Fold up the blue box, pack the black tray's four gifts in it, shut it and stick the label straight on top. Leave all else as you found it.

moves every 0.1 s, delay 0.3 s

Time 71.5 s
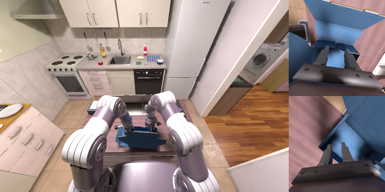C544 R520694347512596476436488424030e526581324 L473701341500600501507499600050e467579315

R492501511506482506500
R492501511506483505500
R492500511506483505500
R492500511506483505500
R493503510506483505500
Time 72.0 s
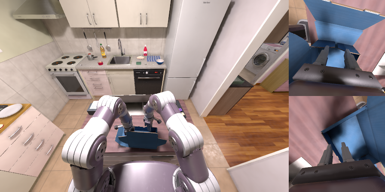C544 R515695353508599489465493406030e525580323 L473701341500600501507499600050e467579315

R495512507504488503500
R497520504502495502496
R499523502
R500520500
R500511499
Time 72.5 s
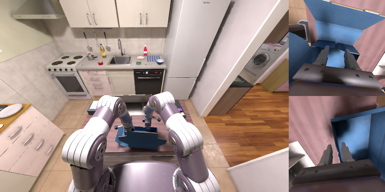C544 R512698358502600499492500400029e524581323 L473701342500600501507499600050e467579315

R500503499
hold
R500499500500500500474
hold
hold
hold
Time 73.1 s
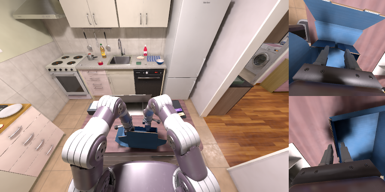C544 R512705358501600500492500400026e523588325 L473701341500600501507499600050e467579315

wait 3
R501500499
hold
hold
L501494500
L501485500
L500475499
